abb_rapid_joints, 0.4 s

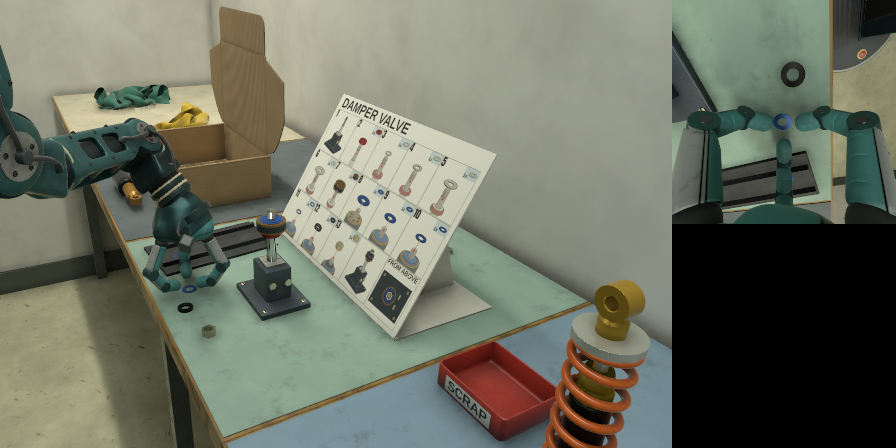R joints -44 0 83 -40 -83 -88, 340 155 9, -1 0 -100, -73 68 0, 29, tips 0 -23 136, 20 11 137, -20 11 136. Torso joints 813. Base. Camera 128 -654 501, 47 77 -42, 86 -51 3
MoveAbsJ [-44.1,0.2,82.8,-40.0,-82.9,-88.0], vmax, fine, tool0;
g_MoveTo 28.8;
Set_thumb [0.0,-22.8,136.4];
Set_index [19.5,11.3,136.5];
Set_middle [-19.7,11.4,136.5];
Set_torso [813.4];
Set_base [0.0,0.0,0.0];

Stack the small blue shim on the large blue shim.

MoveAbsJ [-44.3,0.6,79.6,-40.7,-80.8,-85.4], vmax, fine, tool0;
g_MoveTo 29.1;
Set_index [19.6,11.6,136.7];
Set_middle [-19.8,11.7,136.6];
